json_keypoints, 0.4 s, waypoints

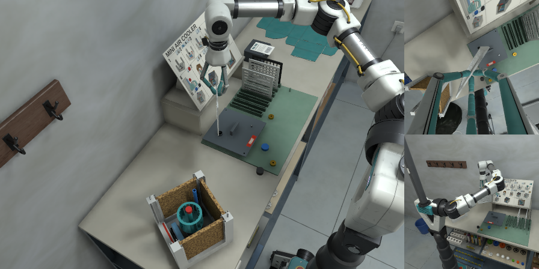R 594 -224 375, 4 1 -100, -86 -51 -4, 4, tips 0 -8 200, 8 4 200, -8 4 200. Base. Camera 160 542 1217, 36 -52 -78, -87 -49 -7
{"arm": {"points": [589.0, -225.7, 494.7, 604.4, -218.2, 375.3, 583.6, -230.7, 374.3], "thumb": [0.0, -8.4, 200.0], "index": [7.5, 4.0, 199.7], "middle": [-7.9, 3.7, 199.6]}, "base": [0.0, 0.0, 0.000]}

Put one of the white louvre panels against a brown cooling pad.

{"arm": {"points": [587.0, -58.5, 515.5, 604.1, -55.0, 396.3, 584.2, -54.6, 395.1], "thumb": [0.0, 0.5, 197.1], "index": [4.8, -3.1, 197.9], "middle": [-5.7, -2.8, 197.8]}, "base": [0.0, 0.1, 0.000]}
